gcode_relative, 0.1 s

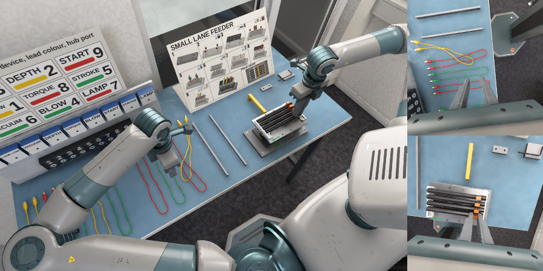R 430 -270 998, 0 -1 -100, -1 -100 1, 13. L 450 277 1039, 0 0 -100, -100 0 0, 32. Base. Camera 96 315 1775, 47 -23 -85, -50 -87 -4

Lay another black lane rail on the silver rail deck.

T1 G91 G1 X0.0 Y0.0 Z0.0 A0.0 B0.0 C0.0 S0.0
